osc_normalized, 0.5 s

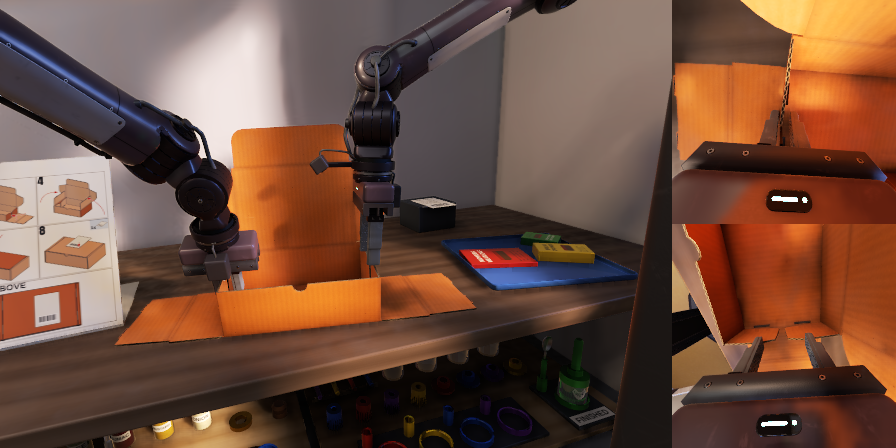R 415 -53 87, 2 7 -100, 97 -22 0, 60. L 467 178 23, 30 -7 -95, -23 -97 0, 15. Base. Camera -129 178 293, 92 -29 -26, -32 -95 -5

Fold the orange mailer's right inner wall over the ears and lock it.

[0.000, 0.000, 0.000, 0.000, 0.000, 0.000, -0.09, 0.003, -0.013, -0.010, -0.001, 0.002, 0.014, 1.00, 0.000, 0.000, 0.000]
